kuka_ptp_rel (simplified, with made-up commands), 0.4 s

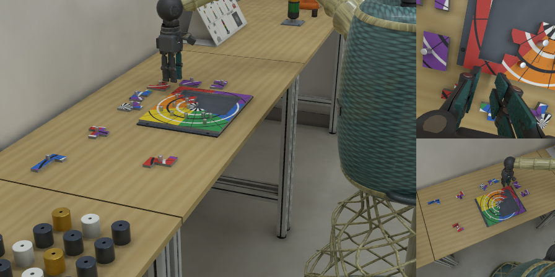R joints 136 63 36 105 -73 -74 -129, 689 -467 70, 0 2 -100, 36 93 2, 27. Torso joints 532. Base. Camera 485 1478 747, 4 -90 -43, -100 -4 -1

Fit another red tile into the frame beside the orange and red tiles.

PTP_REL {A1 -2.64, A2 -0.44, A3 0.36, A4 -7.91, A5 1.24, A6 -0.23, A7 -6.62}
